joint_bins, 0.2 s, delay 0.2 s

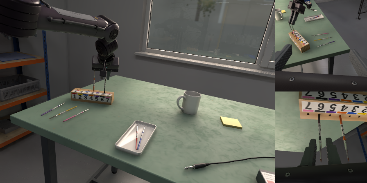R joints 22 68 -24 81 -58 8 46, 559 -408 133, 48 42 -77, -64 77 1, 18. L joints 49 54 -56 109 -50 33 -142, 428 15 275, -13 -93 -33, -97 19 -13, 110. Torso joints 806. Camera -103 -964 380, 82 46 -34, 52 -85 9

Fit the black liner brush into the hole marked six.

136 138 130 116 115 141 121 134 128 128 128 127 128 128 128 255 128
